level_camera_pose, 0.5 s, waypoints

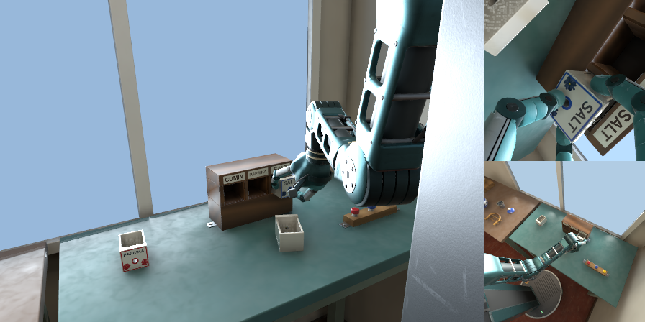R 117 335 811, -33 68 66, -31 -73 61, 41, tips 0 -8 153, 34 20 155, -33 19 155. Base. Camera 430, -1 30 95, 100 4 0
R529584453467568566469427561041t500500500i500500500m500500500 B500500500

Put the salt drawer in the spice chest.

R528584456467568566470426560026t500499499i487492497m513492497
